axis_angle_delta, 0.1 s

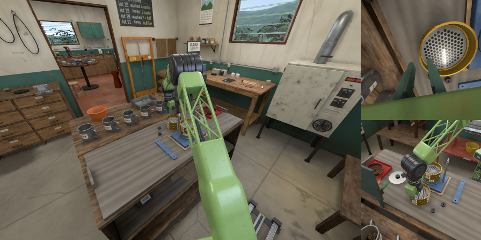R 999 105 110, 0 0 -100, -86 -51 0, 28. Base. Head -10 33. Camera 28 179 681, 83 -15 -54, -18 -98 0

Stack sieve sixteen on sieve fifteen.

position: 0.0 0.0 -0.8; rotation: -0.01 0.99 0.14 0.1
